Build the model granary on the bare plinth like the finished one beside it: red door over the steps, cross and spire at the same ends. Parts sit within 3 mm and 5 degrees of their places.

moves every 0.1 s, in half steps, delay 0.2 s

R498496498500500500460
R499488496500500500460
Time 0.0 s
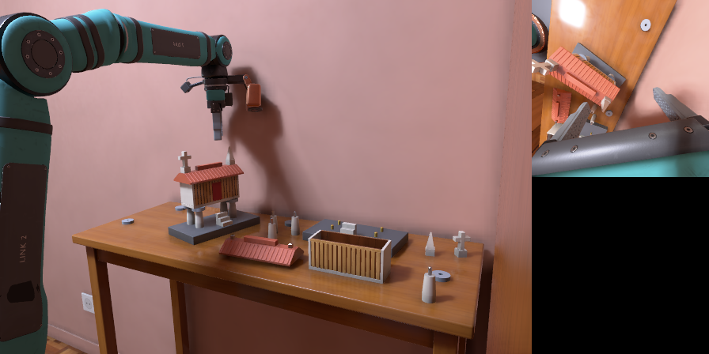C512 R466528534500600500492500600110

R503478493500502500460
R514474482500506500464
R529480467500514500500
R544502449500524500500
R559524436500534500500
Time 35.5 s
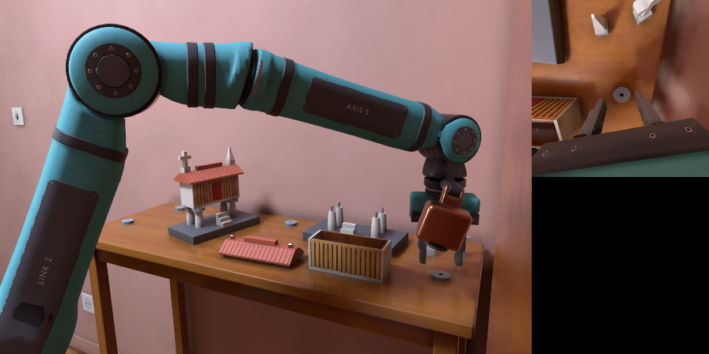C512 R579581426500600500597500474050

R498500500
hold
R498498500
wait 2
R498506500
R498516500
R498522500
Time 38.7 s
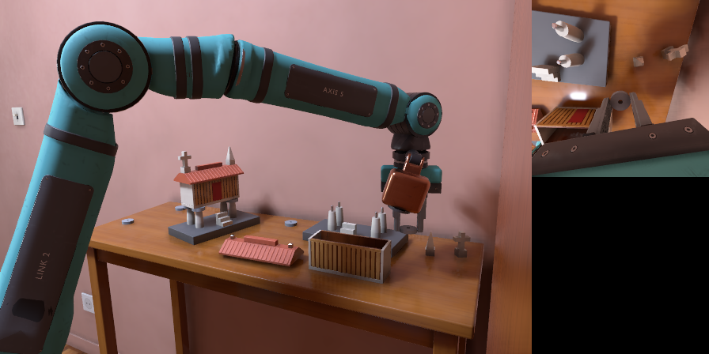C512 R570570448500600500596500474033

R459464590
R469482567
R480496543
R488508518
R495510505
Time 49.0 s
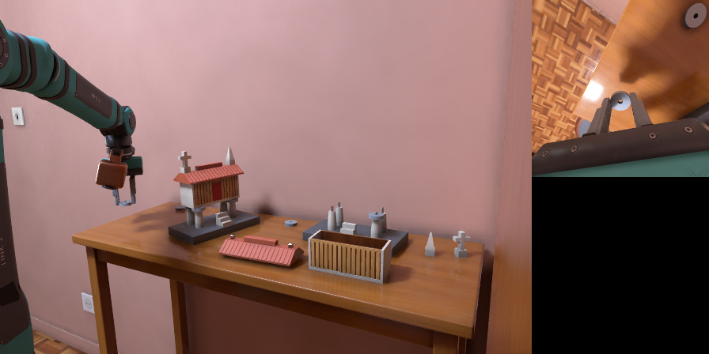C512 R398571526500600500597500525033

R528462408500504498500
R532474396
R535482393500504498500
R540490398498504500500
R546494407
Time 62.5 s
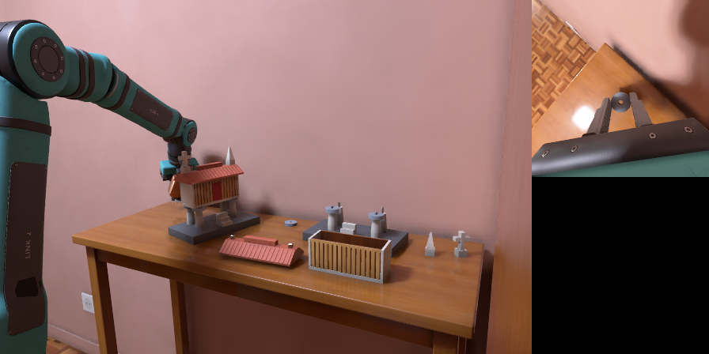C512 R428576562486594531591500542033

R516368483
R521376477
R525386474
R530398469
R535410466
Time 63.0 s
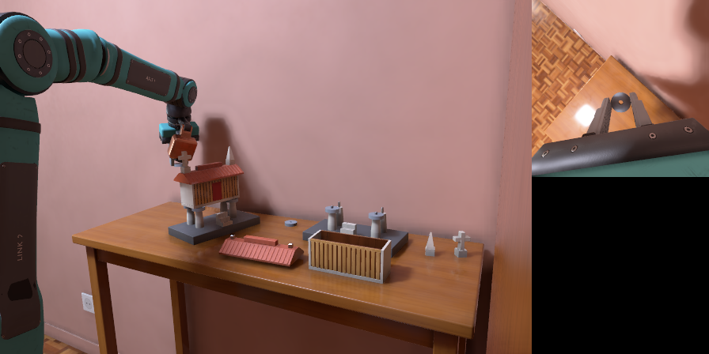C512 R431548560486594531591500542033

R540426461
R545440458
R550456452
R555468445
R565480437
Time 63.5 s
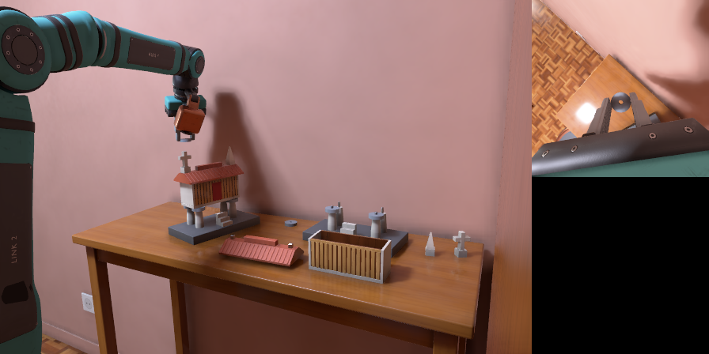C512 R440530553486594531591500542033

R577490427
R591498419
R598504415
R604504414500506500500
R608504415500514498500
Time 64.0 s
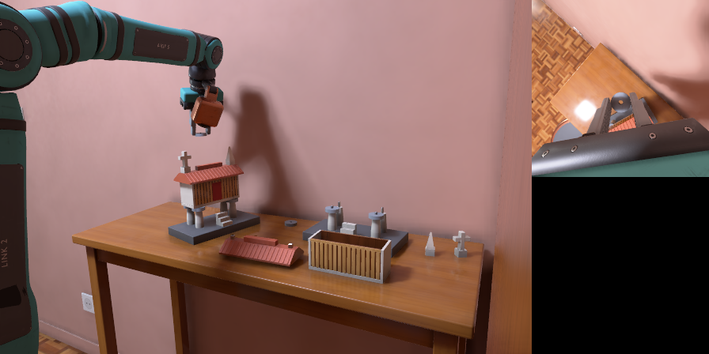C512 R455526539485594531591500542033

R613504420498524498500
R616506424498530498500
R619504429498536500500
R623504432500538500500
R626504434500538498500
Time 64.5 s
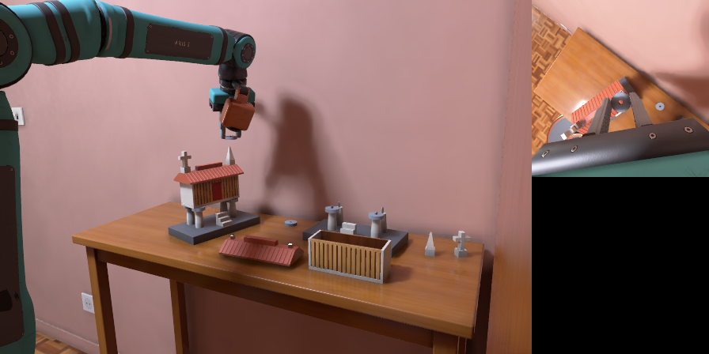C512 R478527522489594533595500532033

R628504439500536498500
R629504443498536498500
R628504447498538500500
R623506452498536500500
R614510456500534498500
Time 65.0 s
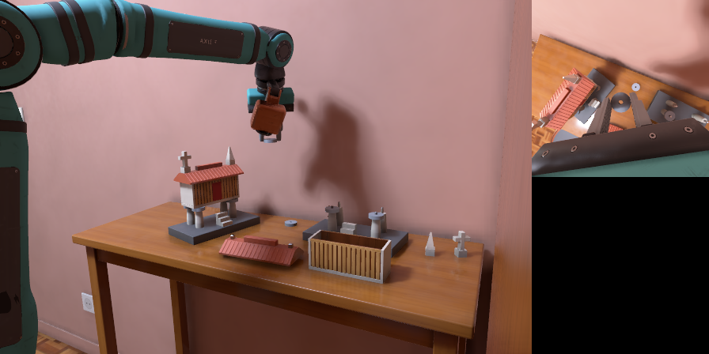C512 R505528508498594535600500505033

R603520460500530498500
R592530465500528498500
R581546469500526500500
R571558471500526500500
R557572476500526500500
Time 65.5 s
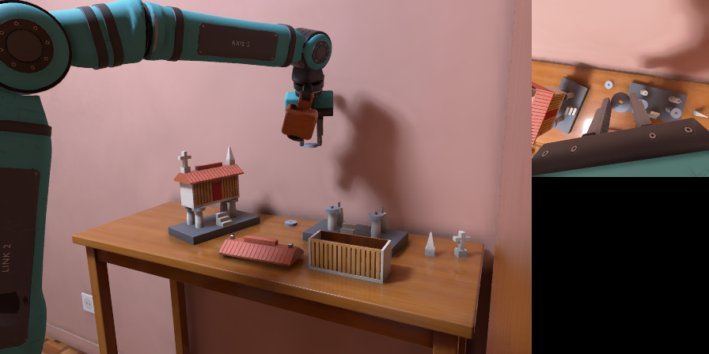C512 R530532499506594534598501481033

R548580481500526498500
R536592484498524498500
R525598488498520498500
R514588492500514500500
R505568495500508500500
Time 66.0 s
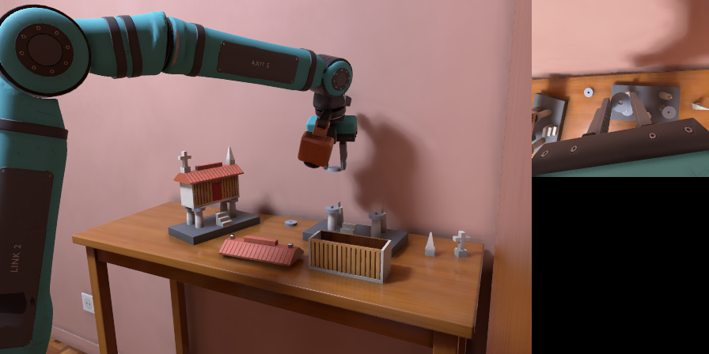C512 R543548495512594532593500463033

R501542496
R498524498
R496512497
hold
R498500498
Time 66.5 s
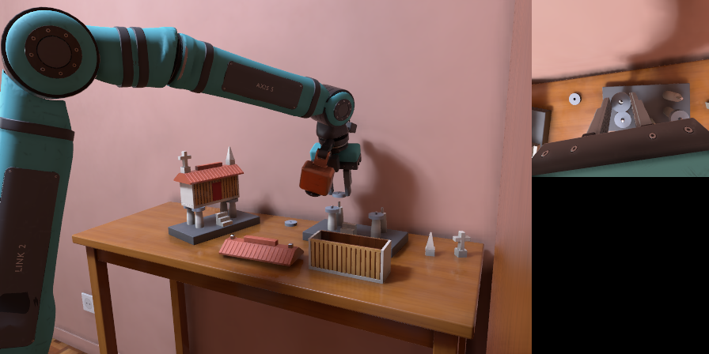C512 R545563494515594531590500457033

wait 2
R498502498
R500506498
R500514498
R500516498
R498518498
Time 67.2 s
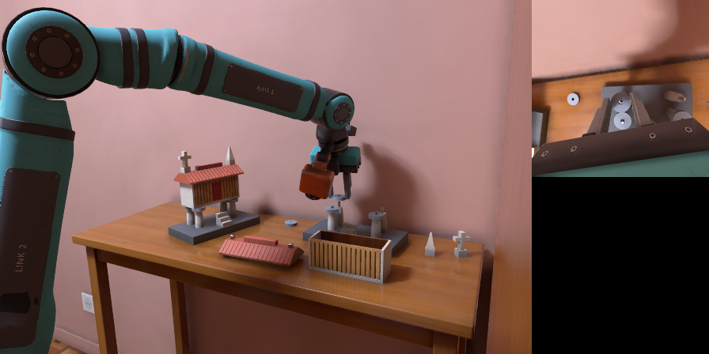C512 R545564494515594531590500457033

R498516498
R498512498
R498508500
hold
hold
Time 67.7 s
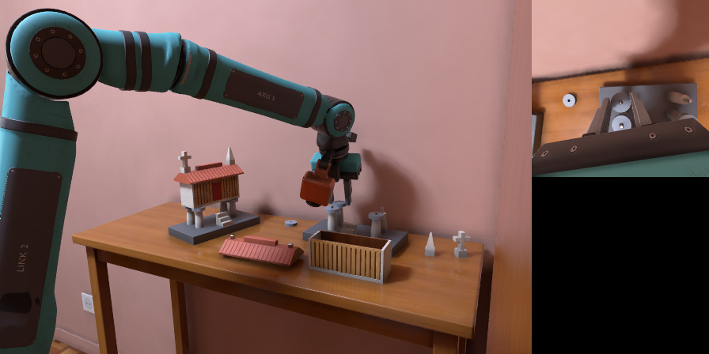C512 R545568494515594531590500457033

R498498498
hold
hold
R498496498500500500511
hold
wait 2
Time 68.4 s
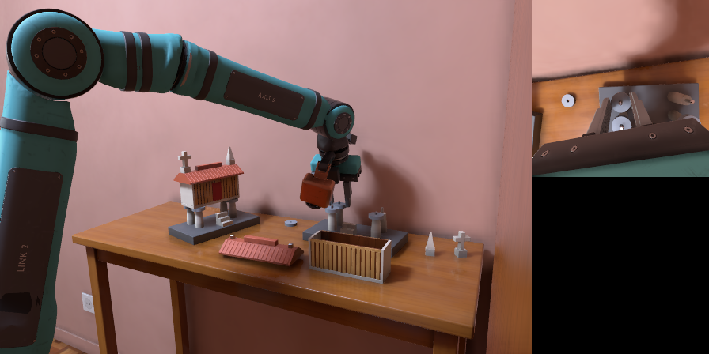C512 R545569494515594531590500457039

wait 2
R498482498
R496468499
R485456505
R468458516
R442472536
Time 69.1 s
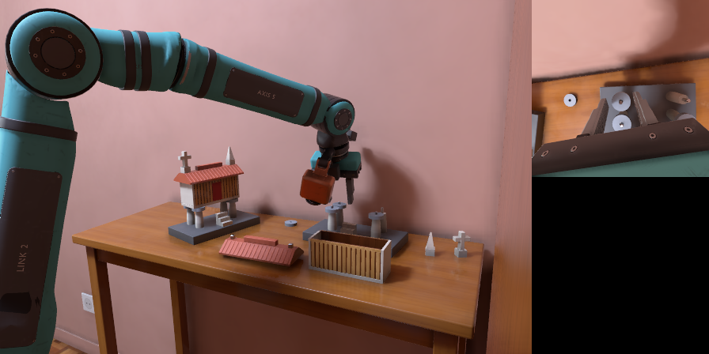C512 R545566494514594531590500457044

R419488552500500500506
R403508561
R401520563
R408532556
R422544548
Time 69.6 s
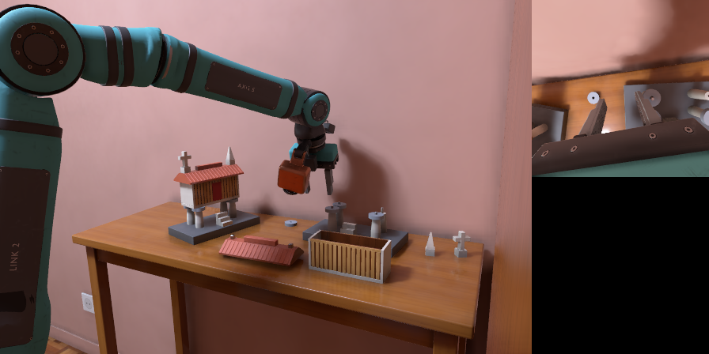C512 R531563503515594530590500457050

R438556537
R454564528
R470558517
R484548507
R492532500
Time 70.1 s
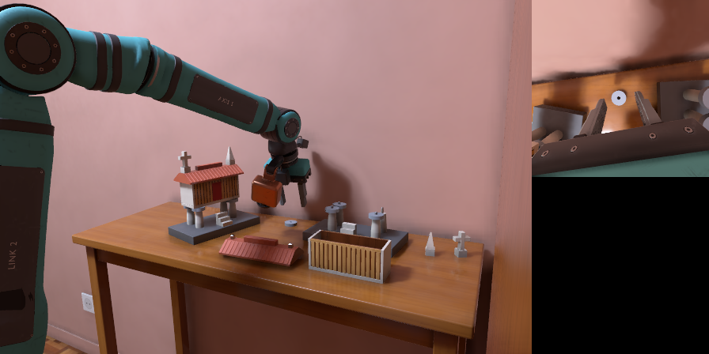C512 R516575513515594530590500457050

R496520499
R498510498
R498504498
R498500498
hold
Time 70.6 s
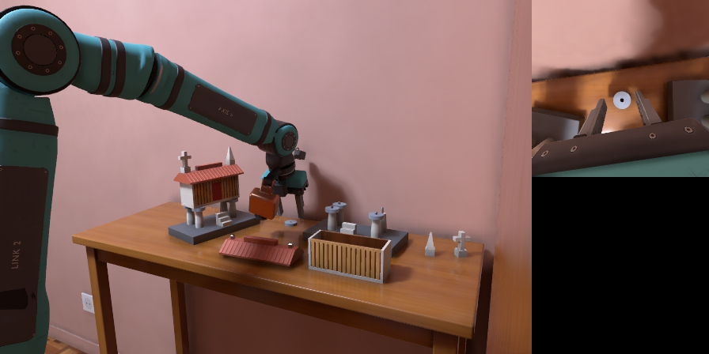C512 R515581513514594531590500457050

hold
R498506498
R500514498
R500520498
R500518498
R498512498
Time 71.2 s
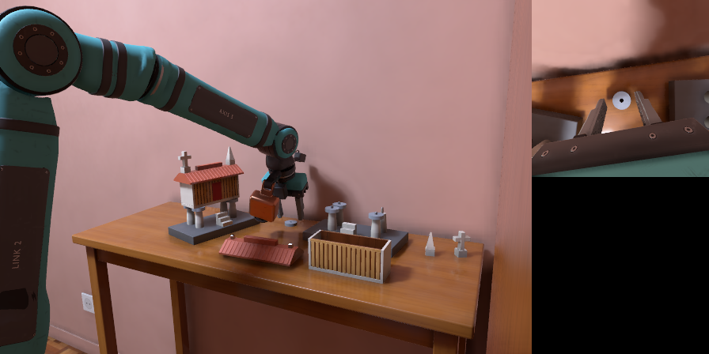C512 R515583513514594530590500457050

R498508498
R498504498
R498502498
hold
R498498500500500498479
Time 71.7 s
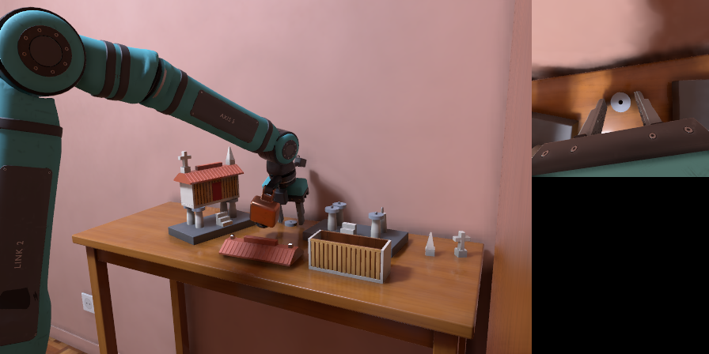C512 R515586513514594531590500457050

hold
hold
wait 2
R498498498502500500495
hold
hold
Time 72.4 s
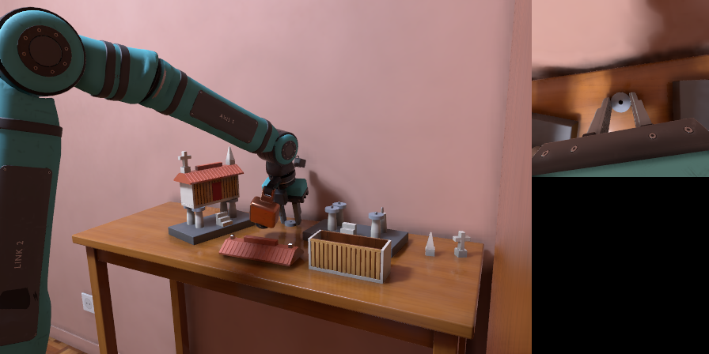C512 R515586513515594531590500457032

hold
R498482498
R501462496
R508438491500496500500
R517424485500492500500
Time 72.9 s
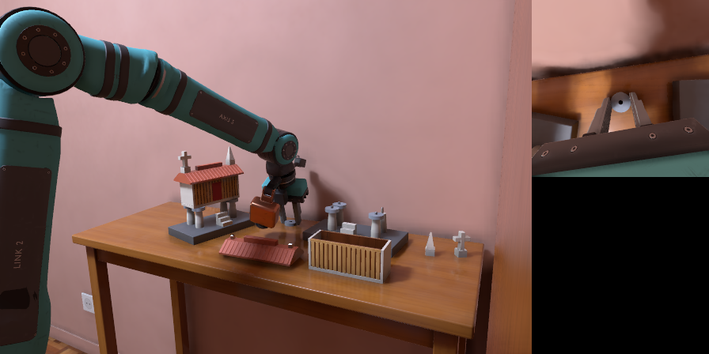C512 R515585513515594531590500457032

R533420476500490500500
R547426466500488500500
R566434453500484500500
R580440444500482500500
R592450434500480500500
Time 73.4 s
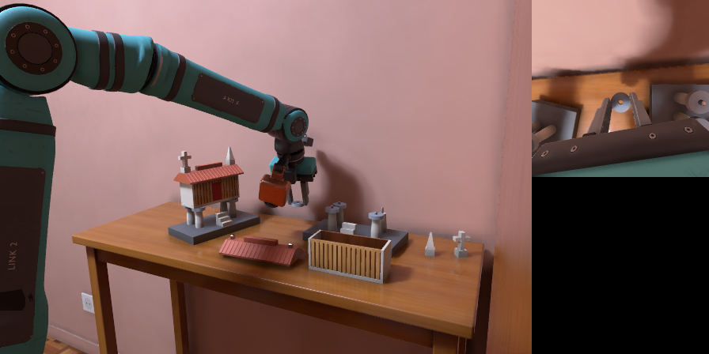C512 R521570509513594532593500463032

R599456429500482500500
R604464426500480498500
R606468424500480498500
R606472422500480498500
R604476424500482500500
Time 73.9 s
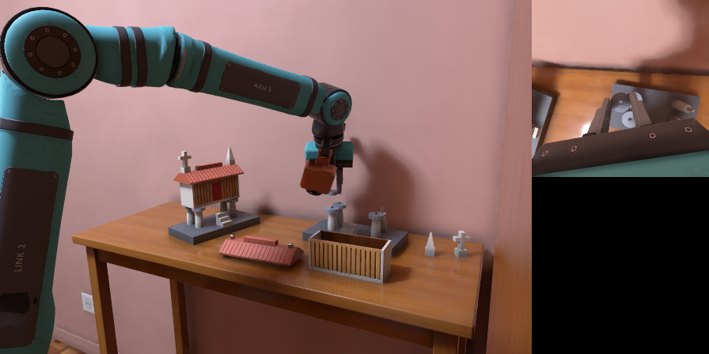C512 R542561495507594534597501477032

R597488429500484500500
R587502439500488500500
R562516455500492498500
R538526473
R515526487
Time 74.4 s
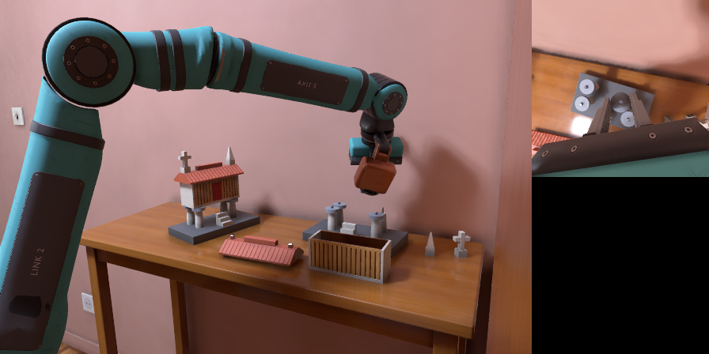C512 R563559481503594535599501490032

R505520493
R501512496
R498504498
hold
hold
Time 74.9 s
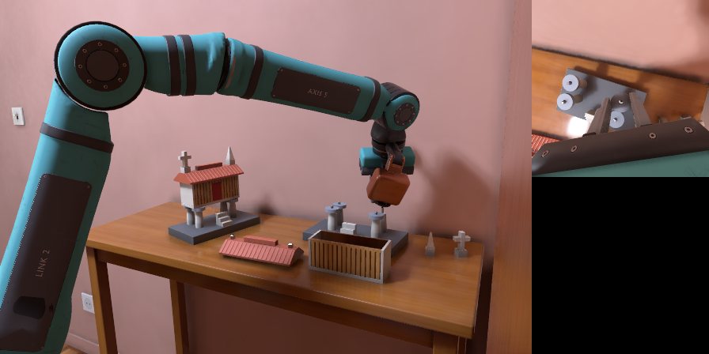C512 R567563478503594535600500491032

R498502498
R498508498
R498514498
R498518498
R498518498
R498518498
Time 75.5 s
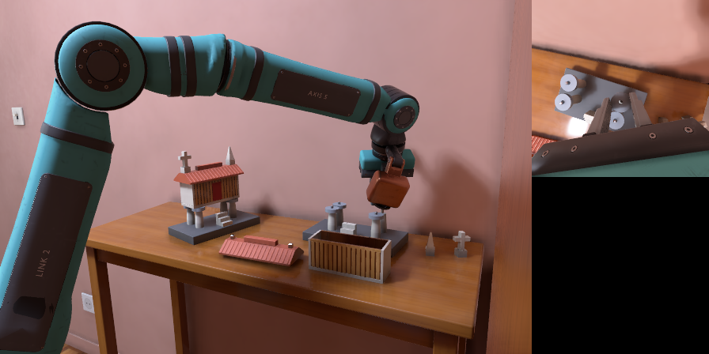C512 R567565478503594534600500490032

R498512498
R498508498
hold
hold
hold
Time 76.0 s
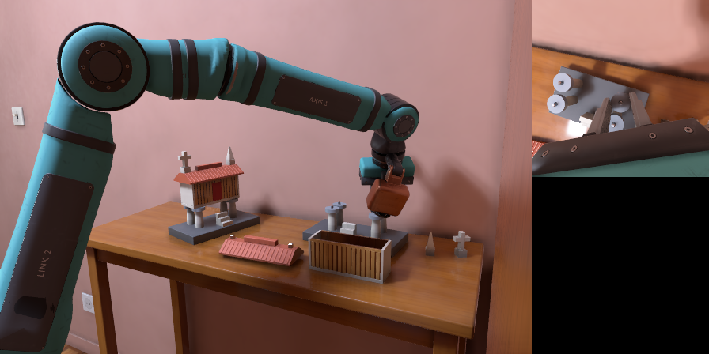C512 R567569478503594534600500490032

R498498500500500500512
hold
hold
R498496498
hold
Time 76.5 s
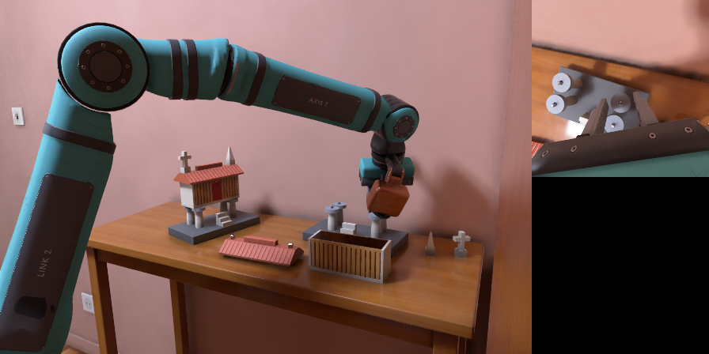C512 R567570478503594534600500490044

hold
R498482498
R497466495500498500500
R488454486498492500500
R477452471494484501500
R463462448488464500500
R448470429482446499530
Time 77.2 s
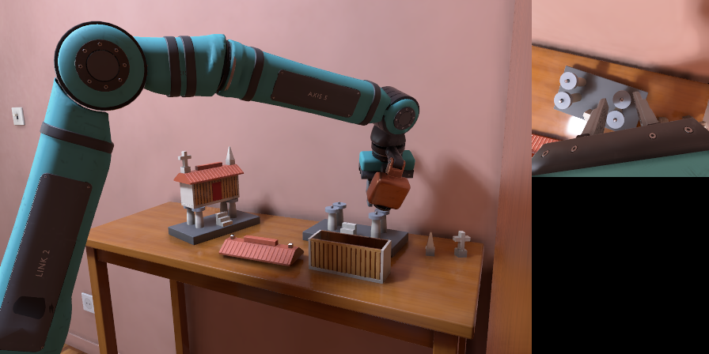C512 R566564477503594534600500493044

R440480417480432496500
R437486413479428494500
R437494411479428494500
R439496411479428492500
R439500411480428488500
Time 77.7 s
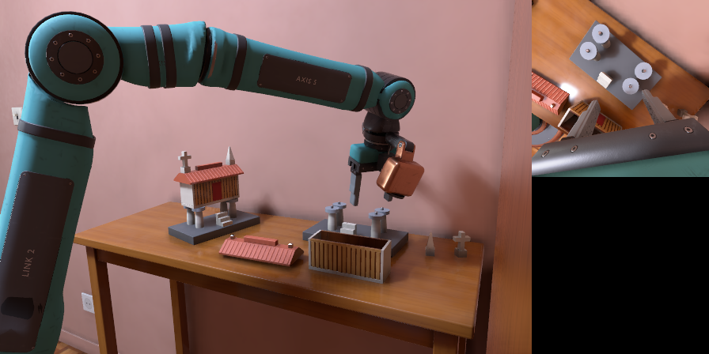C512 R555560462493598520594499534074

R441502414480428486500
R445512416483430484500
R449520423487438485500
R462528442492456490500
R475530463495476493500
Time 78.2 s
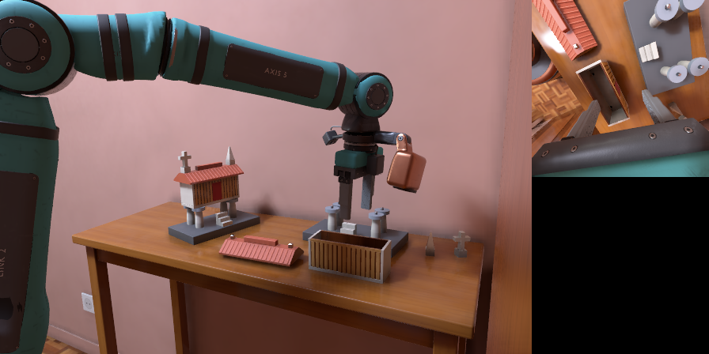C512 R543561444496600503563500578074

R489526482
R495520493
hold
R496504499
hold
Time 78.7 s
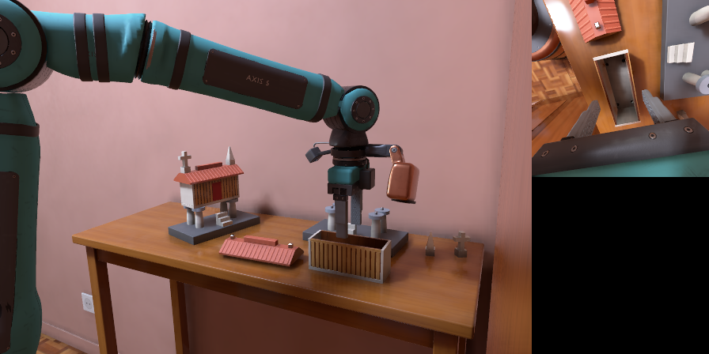C512 R539567437500600500551500586074

hold
hold
R498516500
R498532500
R498548500
R500548500
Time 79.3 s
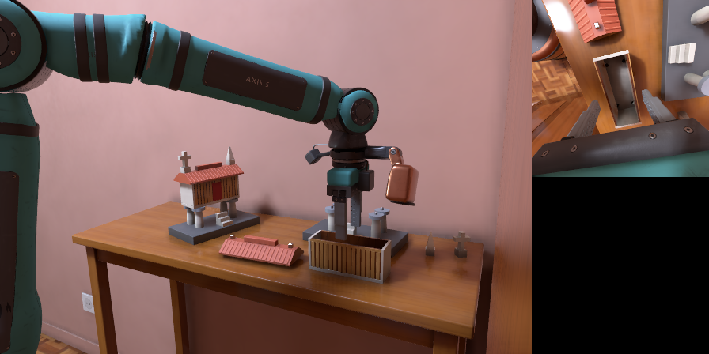C512 R539568437500600500551500586074

R498540500
R498526500
R498514498
R498506498
hold
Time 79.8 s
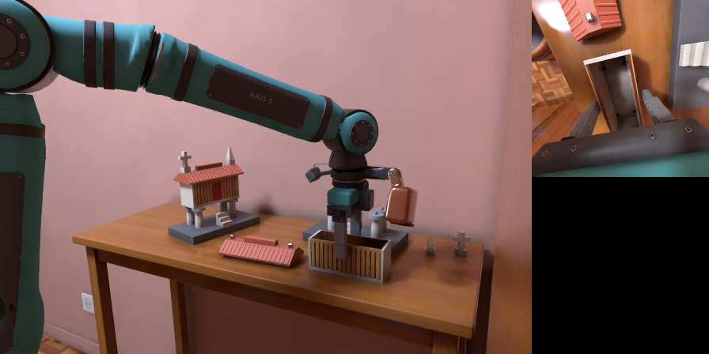C512 R539577437500600500551500586074

hold
R498498500500500500479
hold
hold
hold
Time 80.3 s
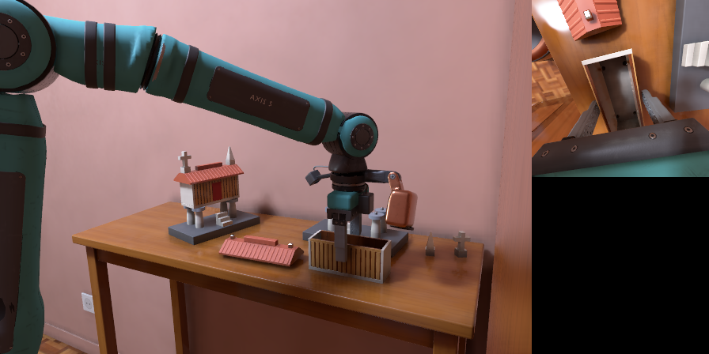C512 R539578437500600500551500586062

hold
R498498500500500500493
R498498500500500500504
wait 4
R500482498500498500500
R500464498500492500500
R500444502500472500500
R499436504500450500500
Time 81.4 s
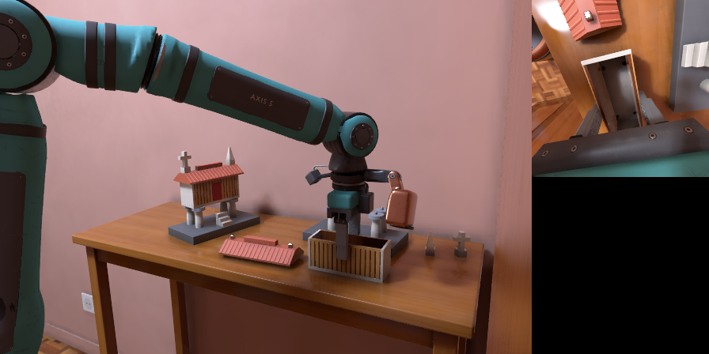C512 R539578437500600500550500586058

R500438508500432500500
R502444509500424500500
R504450513502422500500
R503454517502422500500
R504456521502422500500
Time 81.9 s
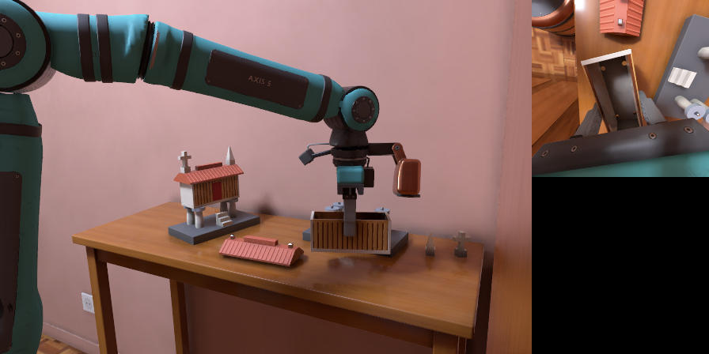C512 R539566439500600499511501599058

R506458523500422500500
R509460528500422498500
R509466530500422500500
R510470534500422500500
R509474536500424500500
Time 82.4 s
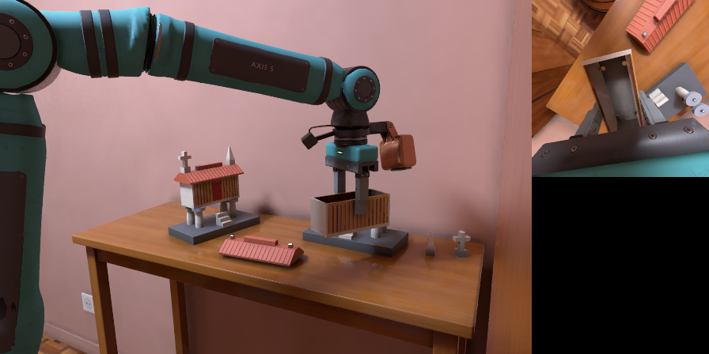C512 R541557444500600500454500589058

R511478539502424500500
R511480539502424500500
R513484541502422500500
R512488543500422500500
R512490543500422500500
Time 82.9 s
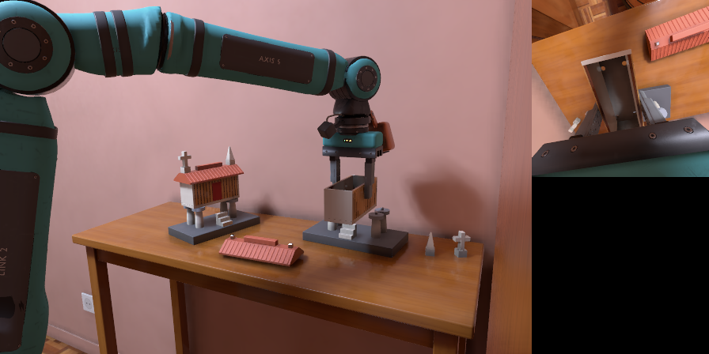C512 R544553452500600500413500549058

R512492543500422500500
R512494543502422500500
R512496543502422500500
R513496541500422500500
R513496541500422500500
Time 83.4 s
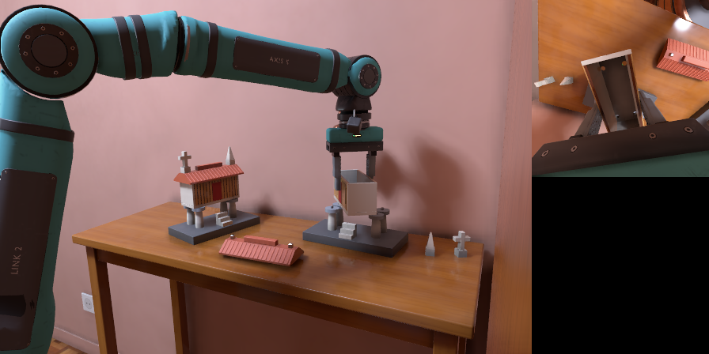C512 R547552462500600500400500492058

R512498543500422500500
R514498545502424500500
R515498548502424500500
R517502552500430500500
R513508547500448500500
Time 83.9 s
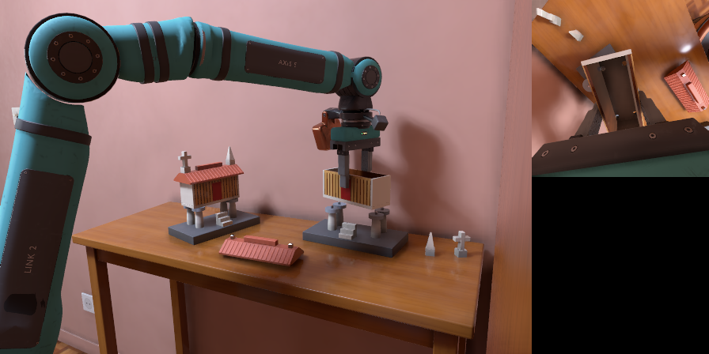C512 R550552472500600500421500439058

R509512540500472500500
R506514522
R502512509
R500508500
R498504498500500498500
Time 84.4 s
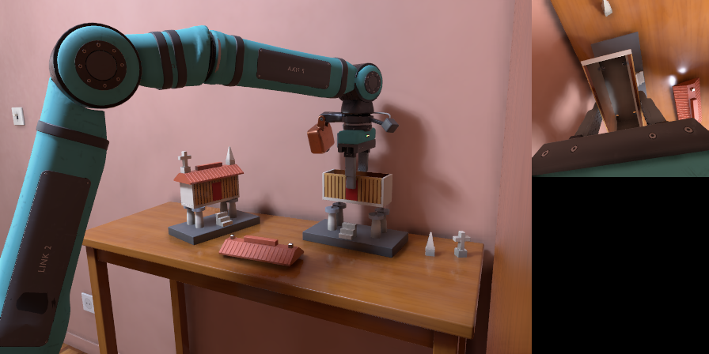C512 R553554481499600500442500419058

hold
hold
hold
R498500500500498500500
R500506500
R500512500
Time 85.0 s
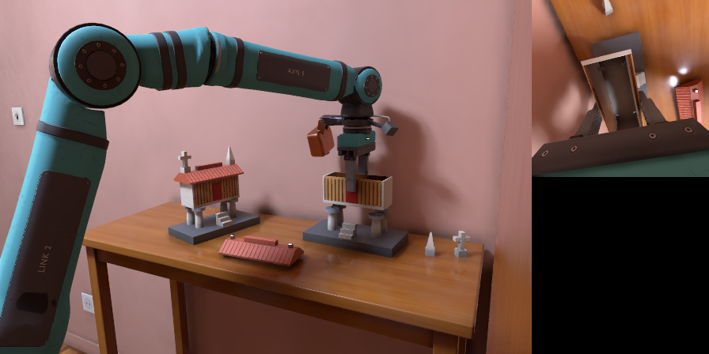C512 R553556481500600500442500418058

R500514498
R498512498
R498508498
hold
hold
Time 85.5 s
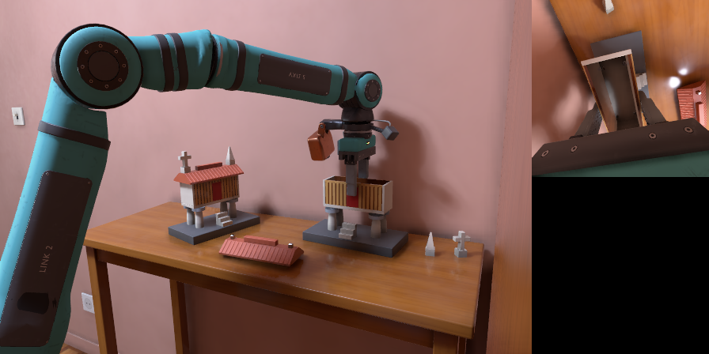C512 R553559481500600500443500418058

hold
R498498498500500500510
hold
hold
hold
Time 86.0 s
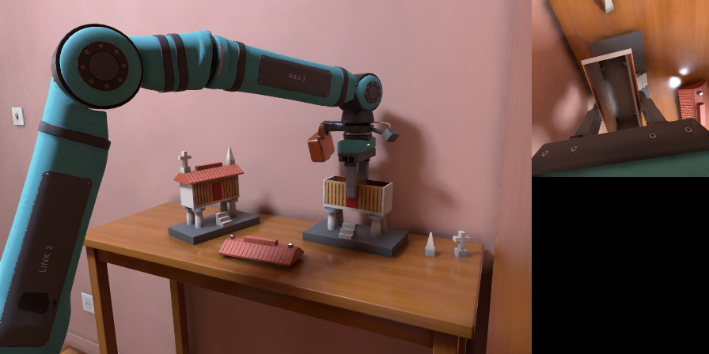C512 R553559481500600500443500418063

hold
hold
R498480498
R498460498
R496436497
R489426496
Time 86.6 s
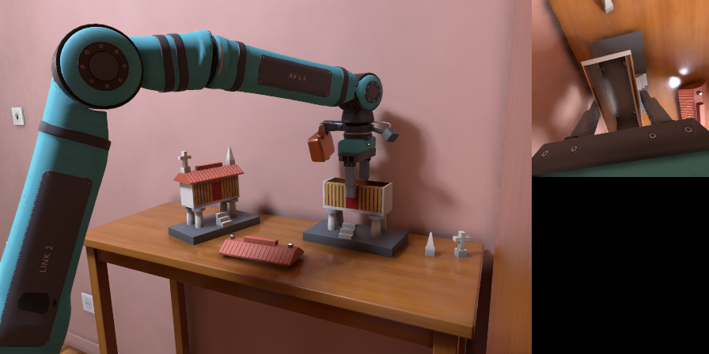C512 R553558481500600500443500418068

R472434489
R449454480500498500462
R421482467500496500500
R400504461500492500500
R385524454500492500500
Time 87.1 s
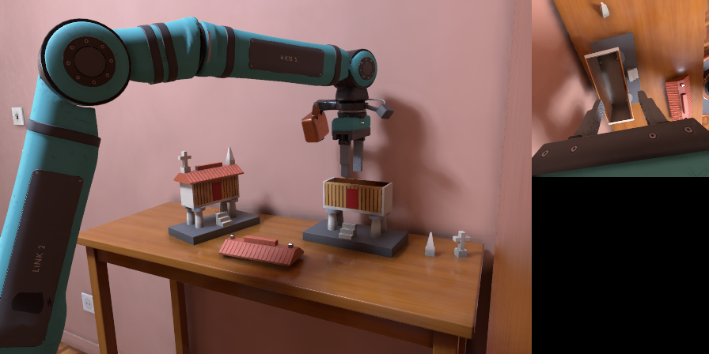C512 R548546479500600500443500418049

R379534453500492500500
R377544450500492500500
R377546452500492500500
R379550453500490500500
R381552453500492502500
